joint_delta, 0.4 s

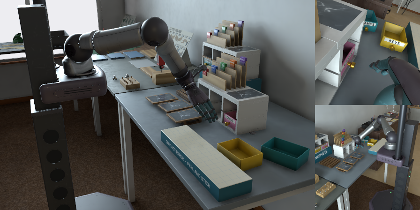R joints 46 77 54 100 59 -77 -17, 577 -158 60, 36 -2 -93, -2 -100 1, 96, tips 17 -24 117, 21 114 121, 4 115 120, -13 116 116, -27 109 99. Torso joints 716. Base. Camera -105 -1332 630, 33 87 -36, 93 -36 -3

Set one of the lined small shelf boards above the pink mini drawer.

R405491537547601385498500t498503501i500501498m500500500r500500500l499503497 B500500500
